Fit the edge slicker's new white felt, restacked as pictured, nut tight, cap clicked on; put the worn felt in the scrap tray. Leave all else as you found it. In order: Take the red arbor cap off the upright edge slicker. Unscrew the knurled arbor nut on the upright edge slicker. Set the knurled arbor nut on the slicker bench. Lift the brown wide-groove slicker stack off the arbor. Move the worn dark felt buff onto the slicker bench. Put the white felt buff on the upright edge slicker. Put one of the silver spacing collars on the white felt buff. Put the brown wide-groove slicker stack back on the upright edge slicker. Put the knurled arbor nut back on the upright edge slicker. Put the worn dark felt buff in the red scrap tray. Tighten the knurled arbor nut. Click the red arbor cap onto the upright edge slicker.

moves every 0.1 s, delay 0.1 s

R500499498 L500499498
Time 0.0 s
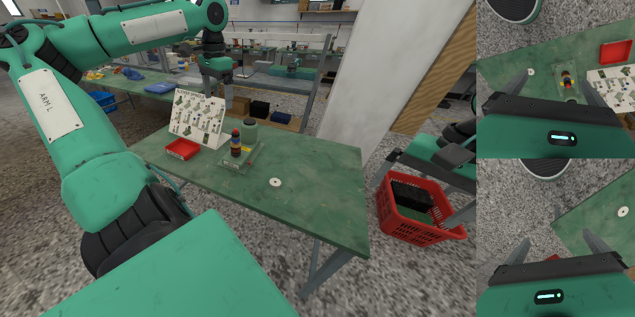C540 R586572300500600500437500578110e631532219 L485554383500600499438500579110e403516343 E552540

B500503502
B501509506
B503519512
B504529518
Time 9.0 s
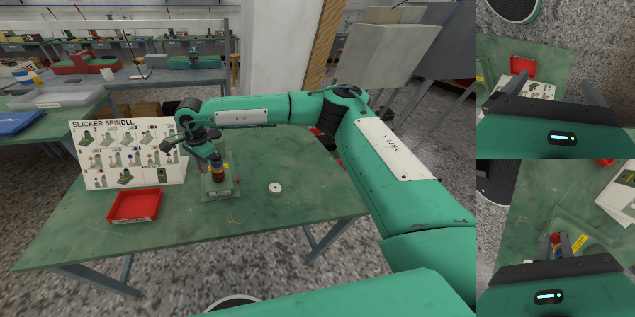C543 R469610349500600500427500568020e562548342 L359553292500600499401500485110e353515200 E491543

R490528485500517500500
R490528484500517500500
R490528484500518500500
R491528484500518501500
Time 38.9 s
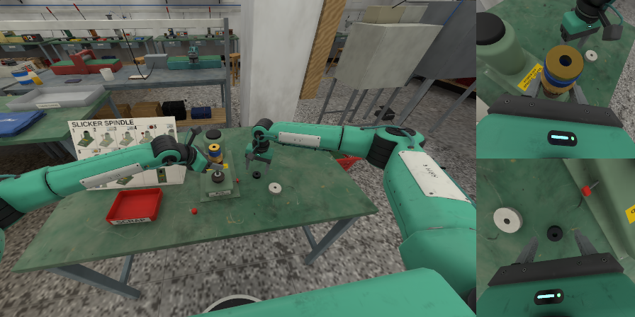C544 R521640379494600497407495535076e603570333 L483614365560568543559500419053e369577293 E491543

R494489492496517507500 L499471500e499486502
R493491492496517507500 L499482501
R493491491496517507500
R493490492496516507500e509500495 L499497500
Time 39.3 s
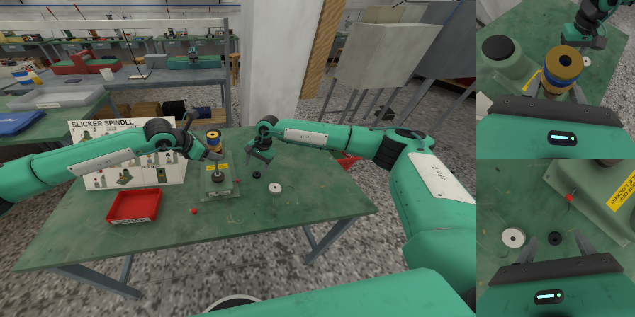C544 R518636376482598494419489558076e607571331 L482603365560568543558500419053e369570295 E491543

R493491492496516508500e509500495
R493490493496517508500
R494490492496517507500
R494490492496516507500
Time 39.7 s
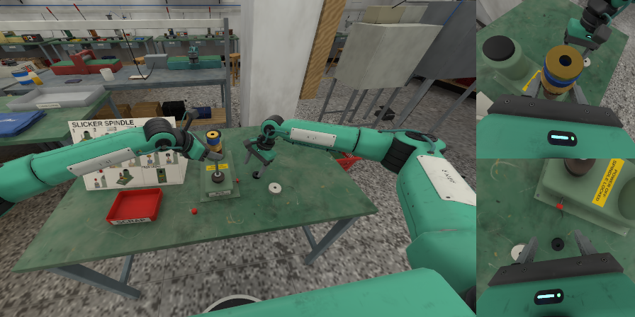C544 R515632373470595494438485577076e612571328 L482603365560568543558500419053e369570295 E491543

R493491493496517507500
R493491493496517507500
R493491492496516507500
R494490493496516508500
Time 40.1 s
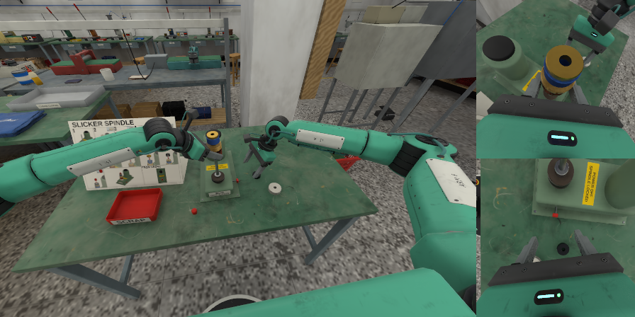C544 R512628370459591497461485591076e616572326 L482603365560568543558500419053e369570295 E491543

R494490494497517508500
R494490494497517507500
R493490493496516507500
R493490493496516508500
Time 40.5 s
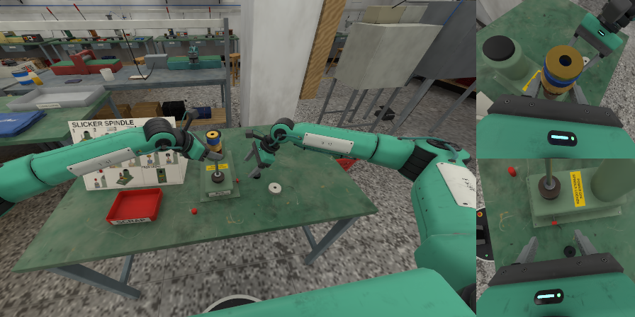C544 R510624368449586504487488598076e621573322 L482603365560568543558500419053e369570295 E491543

R494490494496517507500e507499495
R494490494496517507500e506497496
R494490494496516507500
R495491494496516507500
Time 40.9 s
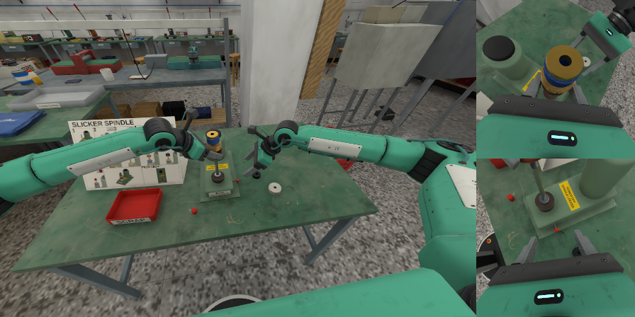C544 R507620365442581513513494599076e624572320 L482603365560568543558500419053e369570295 E491543

R495491494497514507500
R497493495498510505500
hold
hold
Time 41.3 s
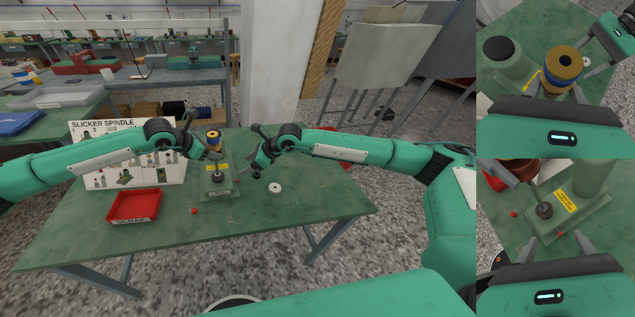C544 R506617363438576520531500595076e626572318 L482603365560568543558500419053e369570295 E491543

R499499500
hold
hold
hold
R498500499
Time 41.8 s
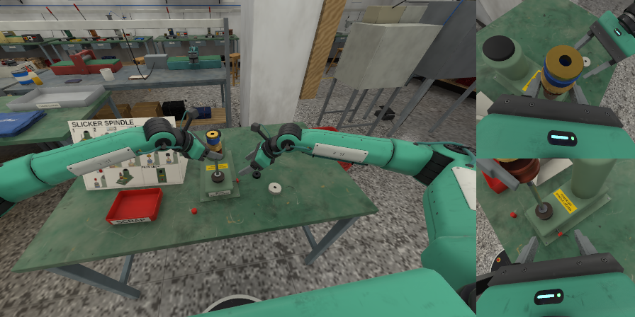C544 R506617364438576520531500595076e626572318 L482603365560568543558500419053e369570295 E491543

hold
hold
hold
L500497499
R499499499 L500493498
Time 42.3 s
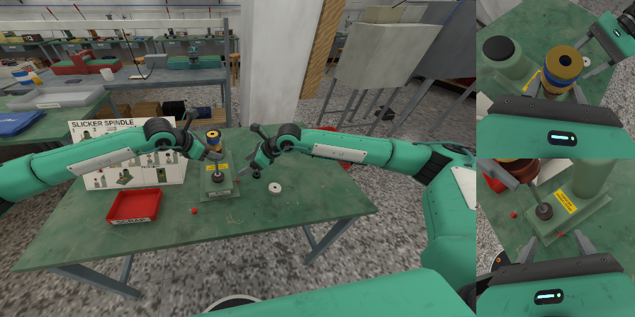C544 R505617364438576520531500595076e626573318 L482603365560568543558500419053e369570295 E491543

R494501499 L500486497
R487504498 L498481495
R475510498 L494482490
R465515498 L488487483
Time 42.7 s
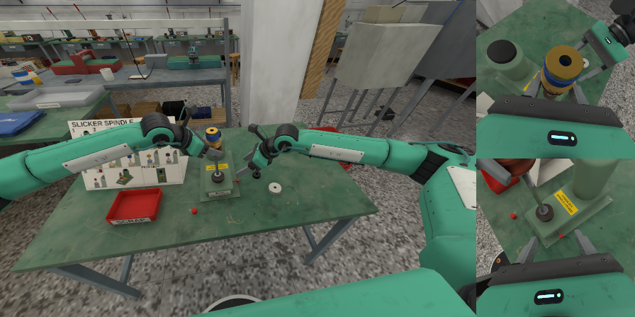C544 R503618363438576520530500595076e624573320 L482598364560568543558500419053e368568294 E491543

R459517498e466511521 L480493474
R458519498e464511520 L475498466
R462521500 L473500461
R470522502 L473500460
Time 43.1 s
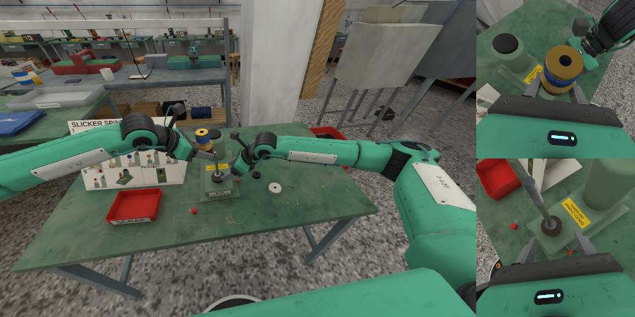C544 R486626363439577519530500595076e610578328 L475595354560567543559500419053e361567285 E491543

R481518503 L475499462
R490512502 L478499466e479497464
R496505501 L484500474e485497472
L490500484e492498483
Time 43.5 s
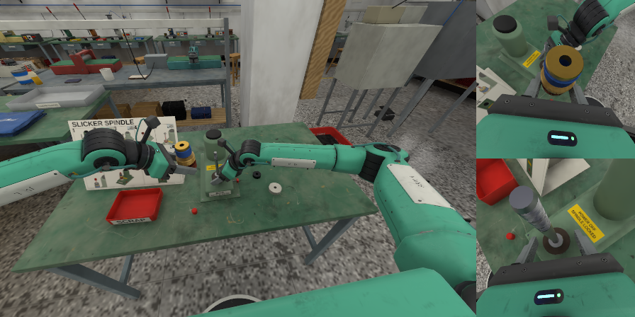C544 R477634365439577519530500595076e602583331 L464595339560567543559500419053e350566269 E491543

L496500493e495499492
hold
hold
L501498499
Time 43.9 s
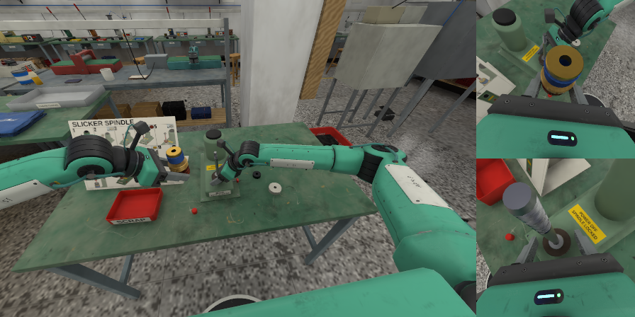C544 R476635365439577520530500595076e601583332 L460595335560568543558500419053e348565264 E491543

hold
hold
hold
R502499499
hold
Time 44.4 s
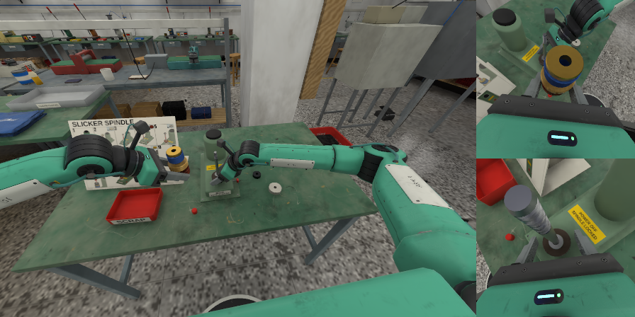C544 R477634365439576520530500595076e601583332 L461595335560568543558500419053e348565264 E491543

hold
hold
R500499499500500500460
R500499499500500500460
R501499499500500500460
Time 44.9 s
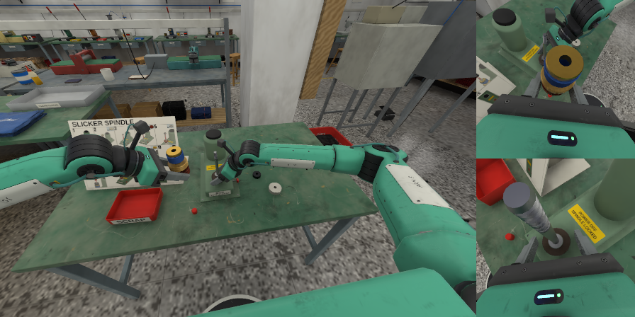C544 R477634365439576520530500595068e601583332 L461595335560568543558500419053e348565264 E491543

R501499498500500500490
R501495498500500500490
R500487499500500500490
R500474499
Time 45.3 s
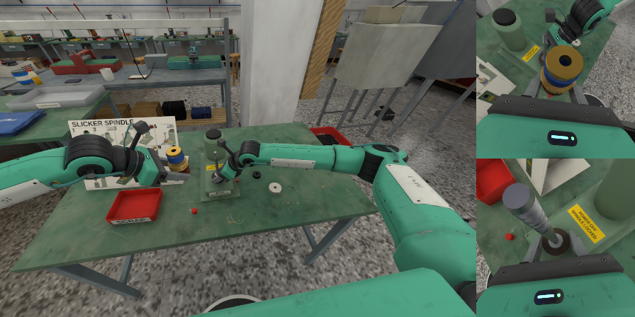C544 R477634365439577520531500595055e601583331 L461595335560568543558500419053e348565264 E491543

R501460499
R501450499e500473505
R500446499
R500447499
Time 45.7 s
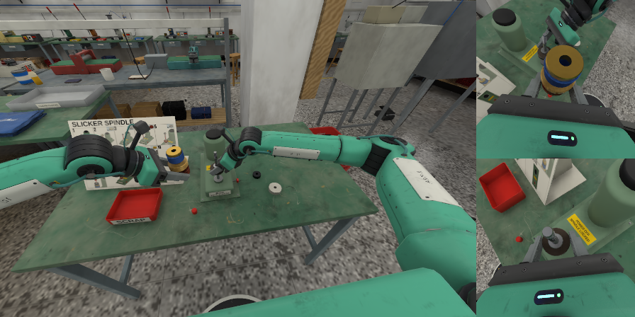C544 R477619365439577520531500595055e602575333 L461595335560568543558500419053e348565264 E491543

R501448499
R501453499
R500463499
R502477491
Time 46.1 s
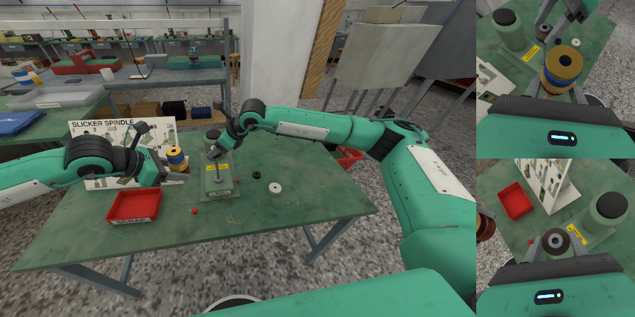C544 R477597365439577519530500595055e602565334 L461595335560568543558500419053e348565264 E491543

R505493475e507495497
R506510465500498501500e511502495
R506527463500495501500
R506538466500493500500
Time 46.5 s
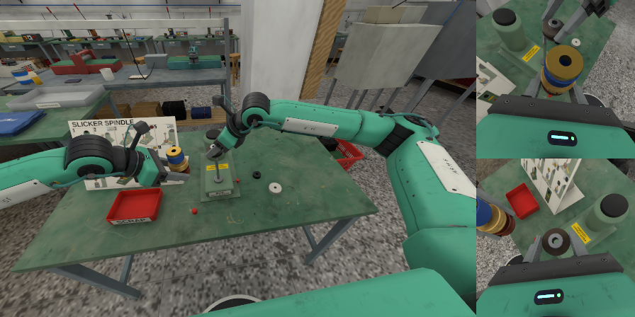C544 R478593356438576519529500596055e605562333 L461595335560568543558500419053e348565264 E491543

R506544469500492500500
R505546470500491500500
R505546470500491500500
R505547471500491500500e504522493
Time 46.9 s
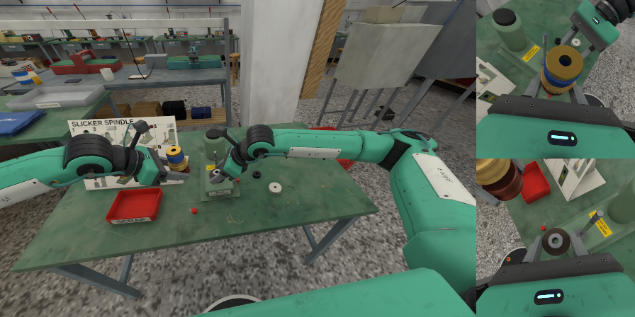C544 R480612343437576512518500598055e609572330 L461595335560568543558500419053e348565264 E491543

R504546473500491500500
R504547474500492500500
R504548477500493500500
R504543483500495500500
